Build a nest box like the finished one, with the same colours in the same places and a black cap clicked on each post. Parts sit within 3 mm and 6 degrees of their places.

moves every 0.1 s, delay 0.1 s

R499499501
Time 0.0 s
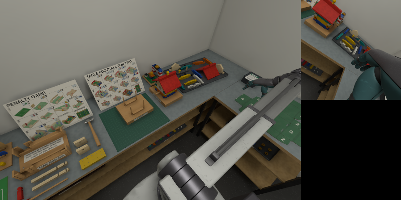C549 R653657396500600500454500589093t515490622i521603619m504605623r487605619l472601598e647609359 E472549

R503499504501502498500
R511498509504505495500
R514497511505506493500
R513498510505505494500
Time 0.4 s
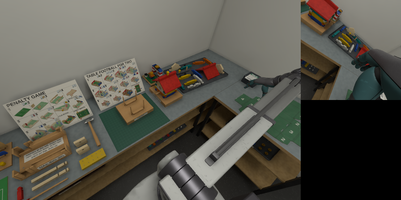C549 R656657398505600503459499591093t515490622i521603619m504605623r487605619l472602598e648609359 E472549

R509498508504504495500
R505499505502503497500
R502499503501501498500
hold
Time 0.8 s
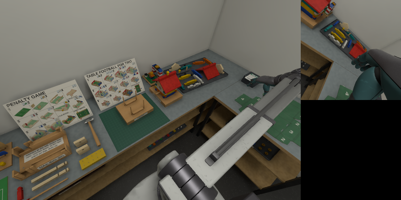C549 R661657401511599507464497593093t515490622i521603619m504605623r487605619l472602598e648609359 E472549

hold
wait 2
R498499500
R497499501
hold
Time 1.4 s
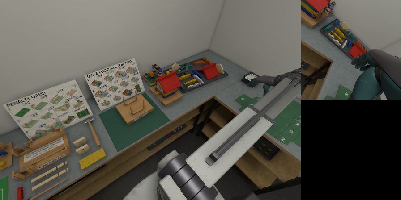C549 R661656401511599508463497593093t515490622i521603619m504605623r487605619l472602598e647609359 E472549

hold
R499499500
B501498499
B504494496
B509488492
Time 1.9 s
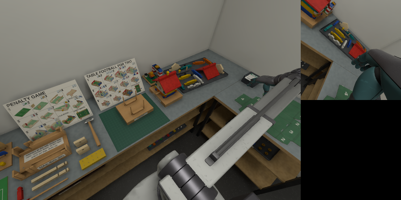C549 R661656401511599508463497593093t515490622i521603619m504605623r487605619l472602598e648609359 E472549

B514481488
B518475485
B521470481
B524464477
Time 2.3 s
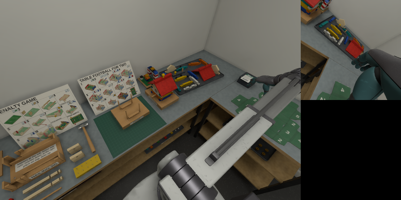C549 R670652403511599508462497592093t515490622i521603619m504605623r487605619l472602598e658604361 E472549

B528459474
B531455472
B533451470
B535448468
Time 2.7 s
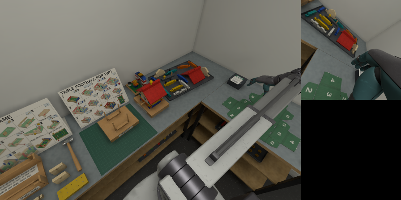C549 R664655405511599508463497593093t515490622i521603619m504605623r487605619l472602598e651607363 E472549

B537446466
B538444465
B539442464
B540441464
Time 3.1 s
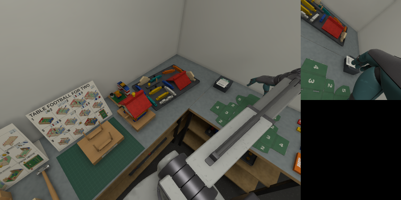C549 R669655401512599508465497594093t515490622i521603619m504605623r487605619l472602598e656607359 E472549

B539442464
B538443464
B537445465
B536447467
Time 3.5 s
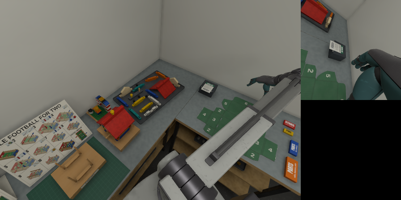C548 R670652408511599508463497593093t515490622i521603619m504605623r487605619l472602598e657604366 E472549

B534450469
B532454472
B529458474
B525463477
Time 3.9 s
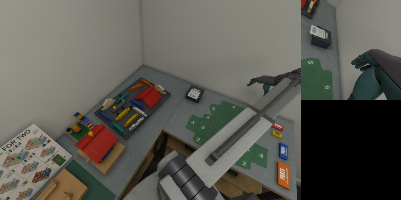C549 R667654407511599508462497593093t515490622i521603619m504605623r487605619l472602598e654606365 E472549

B522468480
B519474483
B515480487
B510486491
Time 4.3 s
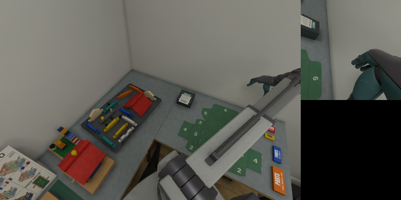C549 R667651404511599508463497593093t515490622i521603619m504605623r487605619l472602598e654603361 E472549

B505492495
hold
hold
hold
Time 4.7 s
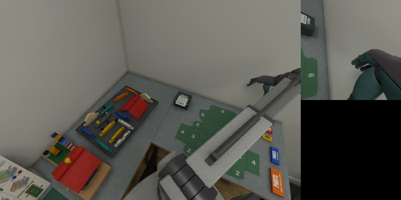C549 R668653401511599508462497592093t515490622i521603619m504605623r487605619l472602598e655605359 E472549

hold
hold
E513502
E538507
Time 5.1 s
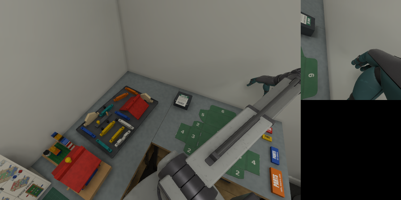C549 R668653402511599508462497592093t515490622i521603619m504605623r487605619l472602598e656605360 E472549

E572513
E603518
E626522
E636524
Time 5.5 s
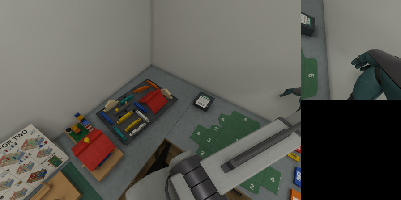C551 R693654367513599506479497598093t515490622i521603619m504605623r487605619l472602598e673607328 E487551

E631523
E613520
R499499501 E583515
hold
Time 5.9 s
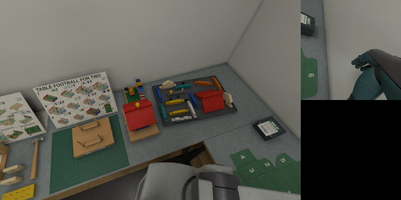C556 R739650245514599498536497593093t515490622i521603619m504605623r487605619l472602598e701602223 E519557

hold
hold
hold
hold
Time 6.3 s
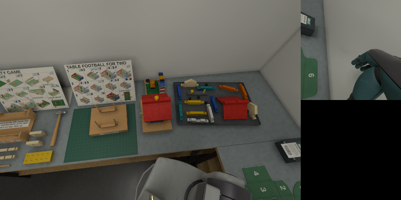C559 R738646190513599495555497583093t515490622i521603619m504605623r487605619l472602598e696598177 E529559

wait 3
Rr500497501
Ri501500500m501500500r500478503l501490505
Ri502500500m502500500r501450493l503466506
Ri502500500r503434467l507442491
Rr503451460l508445473
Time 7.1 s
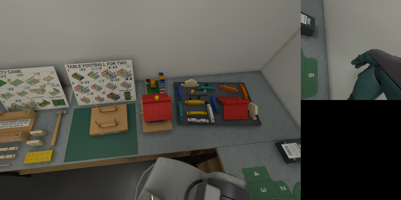C559 R738646189513599495556497583093t515490622i523603619m505605623r488570620l474580606e696598176 E529559

Rr502478468l506464467
Rr501495484
Rr501498494
R499498502t500503500i500498501m500498500r501498496l502499496
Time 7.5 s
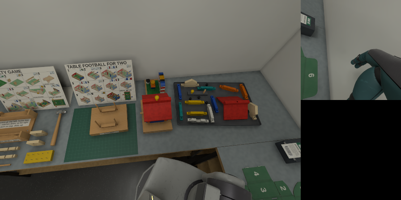C559 R738646189513599495556497583093t515490622i523603619m506605623r491533581l481533573e696598176 E529559

R498492503t500506500i500495502m500494500
R496487508500501500500t500509500i500492502m500491500r500499498
R489484520500503500500t500510500i500491503m500489500
R481484532499505501500t500511500i500491502m500489500
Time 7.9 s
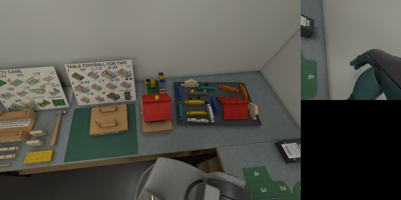C559 R737643192513599495557497582085t515497622i523597621m506598623r491532579l482532570e695596178 E529559

R475488542498506502500t500511500i500493502m500489500
R472494547497507502500t500511500i500492501m501489500
R472497549496507502500t500508500i500491501m501489500
R472500549495506503500t500506500i500489500m500489500
